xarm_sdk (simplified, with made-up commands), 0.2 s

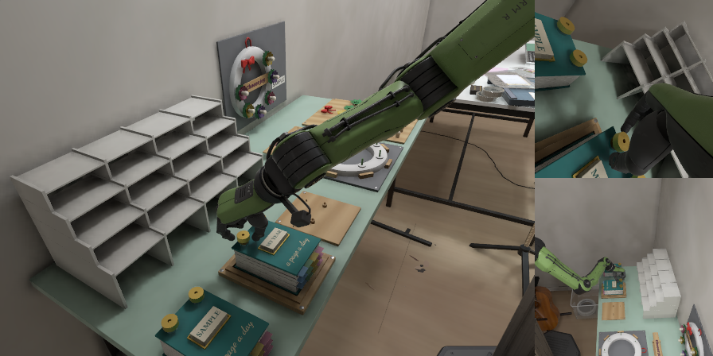R 431 -538 81, -21 -23 -95, 71 -70 2, 18, tips 15 23 124, 15 70 125, 6 43 74, -10 40 66. Base. Camera 719 -131 518, -56 -64 -53, -73 68 -5
arm.set_servo_cartesian([430.9, -538.4, 80.5, 179.1, 18.2, 45.1])
arm.set_gripper_position(164)
arm.move_thumb(15.3, 23.3, 124.3)
arm.move_index(15.0, 70.1, 125.3)
arm.move_middle(6.4, 43.4, 74.3)
arm.move_ring(-10.1, 40.4, 66.1)
base.move(0.0, 0.0, 0.0)

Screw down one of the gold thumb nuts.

arm.set_servo_cartesian([431.0, -538.6, 81.1, 178.9, 18.2, 45.0])
arm.set_gripper_position(153)
arm.move_thumb(15.3, 25.3, 124.3)
arm.move_index(15.0, 69.0, 125.3)
arm.move_middle(5.5, 43.4, 73.8)
arm.move_ring(-9.9, 40.5, 66.3)
